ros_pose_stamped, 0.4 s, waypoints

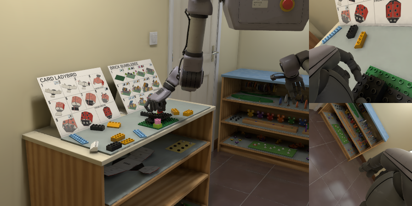R 377 -259 971, 3 -32 -95, 96 -24 11, 96, tips 15 -12 123, 26 105 124, 5 106 125, -16 106 122, -40 102 103. L 368 415 871, 9 3 -100, 48 -88 2, 15, tips 14 -26 107, 23 -67 108, 5 -45 65, -12 -42 58, -28 -40 52. Base. Camera -1301 284 1361, 96 8 -25, 9 -100 1
right_pose: {position: {x: 0.3768, y: -0.2592, z: 0.9713}, orientation: {x: 0.783, y: 0.601, z: -0.087, w: 0.135}}
right_gripper: {position: 0.0960}
right_thumb: {thumb_x: 0.0150, thumb_y: -0.0121, thumb_z: 0.1231}
right_index: {index_x: 0.0259, index_y: 0.1054, index_z: 0.1244}
right_middle: {middle_x: 0.0050, middle_y: 0.1063, middle_z: 0.1253}
right_ring: {ring_x: -0.0161, ring_y: 0.1062, ring_z: 0.1217}
right_little: {little_x: -0.0397, little_y: 0.1020, little_z: 0.1032}
left_pose: {position: {x: 0.3677, y: 0.4145, z: 0.8709}, orientation: {x: -0.968, y: -0.246, z: -0.045, w: 0.003}}
left_gripper: {position: 0.0151}
left_thumb: {thumb_x: 0.0142, thumb_y: -0.0257, thumb_z: 0.1067}
left_index: {index_x: 0.0228, index_y: -0.0670, index_z: 0.1081}
left_middle: {middle_x: 0.0050, middle_y: -0.0447, middle_z: 0.0651}
left_ring: {ring_x: -0.0116, ring_y: -0.0418, ring_z: 0.0576}
left_little: {little_x: -0.0276, little_y: -0.0397, little_z: 0.0525}
base: {forward: 0.0000, left: 0.0000, turn_left: 0.000}

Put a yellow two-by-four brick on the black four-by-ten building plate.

right_pose: {position: {x: 0.3765, y: -0.2591, z: 0.9709}, orientation: {x: 0.783, y: 0.601, z: -0.087, w: 0.135}}
right_thumb: {thumb_x: 0.0150, thumb_y: -0.0120, thumb_z: 0.1231}
left_pose: {position: {x: 0.2489, y: 0.4868, z: 0.8720}, orientation: {x: -0.971, y: -0.240, z: -0.021, w: 0.003}}
left_gripper: {position: 0.0187}
left_thumb: {thumb_x: 0.0152, thumb_y: -0.0231, thumb_z: 0.1078}
left_index: {index_x: 0.0227, index_y: -0.0695, index_z: 0.1091}
left_middle: {middle_x: 0.0050, middle_y: -0.0435, middle_z: 0.0739}
left_ring: {ring_x: -0.0114, ring_y: -0.0401, ring_z: 0.0654}
left_little: {little_x: -0.0275, little_y: -0.0382, little_z: 0.0591}
base: {forward: 0.0001, left: 0.0000, turn_left: 0.000}
